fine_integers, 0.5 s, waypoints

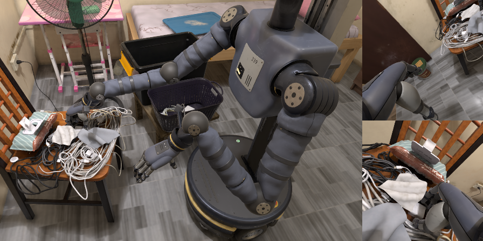R 734 -256 481, 8 9 -99, 95 -32 5, 26, tips 15 18 124, 15 74 125, 6 43 74, -10 40 66, -21 39 59. L 455 161 646, 0 0 -100, -100 0 0, 96, tips 15 12 123, 21 -106 124, 4 -106 125, -13 -107 122, -28 -104 102. Camera 540 626 1317, -23 -69 -69, -96 26 6
73366,-25575,48149,-25273,-18141,-1847,2554,1483,1788,12448,1503,7370,12509,628,4314,7430,-985,3969,6576,-2123,3888,5949,45470,16055,64571,-22208,22210,-22,9600,1506,1198,12309,2110,-10566,12424,400,-10619,12530,-1255,-10691,12154,-2815,-10436,10223

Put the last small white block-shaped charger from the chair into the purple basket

73216,-25683,47312,-25187,-18044,-1612,937,1494,3047,12447,1511,6322,12560,625,4321,7447,-988,3975,6592,-2098,3901,5861,45569,16041,64547,-22216,22210,-1,9600,1505,1198,12309,2111,-10566,12424,400,-10619,12530,-1255,-10691,12154,-2815,-10436,10223
